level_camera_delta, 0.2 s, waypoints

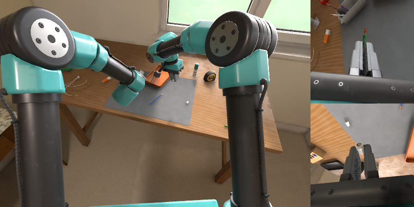R 102 529 641, 25 97 -2, -78 21 59, 10. L -130 577 615, -1 57 82, 66 62 -43, 4. Camera 696, 0 75 66, 100 0 0

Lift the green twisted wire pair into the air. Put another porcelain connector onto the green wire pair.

R477487506502517495490 L503484487512512509496
